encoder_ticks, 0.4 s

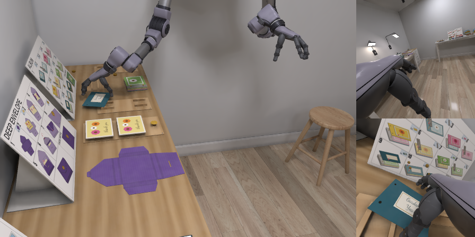R joints 12 7 63 -33 -63 86, 499 -427 38, 7 -1 -100, 30 -95 3, 96, tips 15 -21 118, 27 114 119, 5 116 120, -17 116 117, -42 110 97. L joints -27 6 138 -43 -74 78, 329 401 300, 45 18 -87, -30 -89 -34, 96, tips 15 12 123, 26 -105 124, 5 -106 125, -16 -106 122, -40 -102 103. Torso joints 683. Base. Camera 1704 437 752, -81 -30 -50, -36 93 3
2188,2123,2762,1675,1334,3021,96,15,-21,118,27,114,119,5,116,120,-17,116,117,-42,110,97,1740,2113,3613,1556,1211,2934,96,15,12,123,26,-105,124,5,-106,125,-16,-106,122,-40,-102,103,683,0,0,2048

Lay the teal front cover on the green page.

2200,2122,2705,1665,1374,3048,96,15,-21,118,27,114,119,5,116,120,-17,116,117,-41,110,97,1740,2114,3614,1556,1211,2934,96,15,12,123,26,-105,124,5,-106,125,-16,-106,122,-40,-102,103,683,0,0,2048
